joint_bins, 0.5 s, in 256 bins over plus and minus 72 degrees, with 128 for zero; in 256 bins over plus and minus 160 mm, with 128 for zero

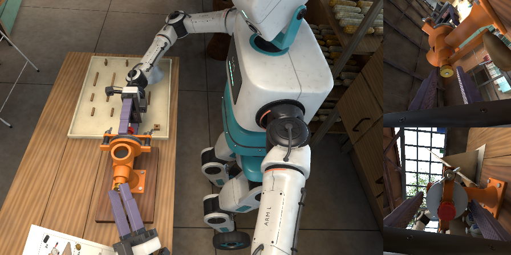R joints 65 31 -89 94 -2 26 -19, 444 134 158, 1 100 0, -6 0 -100, 103. L joints 75 74 -123 84 39 83 -91, 446 290 160, 37 -87 32, 63 -1 -77, 42. Torso joints 353. Base. Camera 305 577 835, -6 -59 -80, -100 2 6

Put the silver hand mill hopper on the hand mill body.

127 141 130 135 126 132 126 205 134 135 128 125 119 127 143 84 128 128 128 128
